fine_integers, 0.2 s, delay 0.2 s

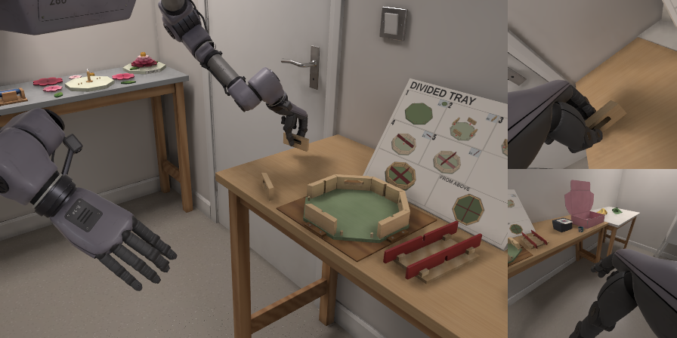R 379 -203 180, 0 50 -86, 100 0 0, 96, tips 15 -12 123, 26 105 124, 5 106 125, -16 106 122, -40 102 103. L 218 570 57, 0 1 -100, -28 -96 -1, 8, tips 15 -34 124, 21 -58 125, 5 -57 125, -11 -40 59, -27 -38 54. Base. Camera 879 -606 610, -51 74 -43, 82 57 -1
37906,-20292,18045,-19240,-19199,-5166,9600,1501,-1207,12306,2592,10546,12443,500,10635,12531,-1610,10621,12173,-3973,10204,10318,21758,56984,5703,-31036,4390,15,844,1488,-3424,12412,2142,-5816,12528,500,-5720,12535,-1148,-4037,5911,-2716,-3763,5381,0,0,0

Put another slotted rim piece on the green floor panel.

37918,-20304,18047,-19248,-19203,-5164,9600,1499,-1201,12307,2591,10539,12445,500,10631,12533,-1610,10615,12175,-3972,10200,10320,26873,48949,7868,-30136,8595,14,0,1792,-5758,11469,2040,-4696,12121,500,-4631,11939,-1146,-4137,5700,-2715,-3863,5236,8,0,0
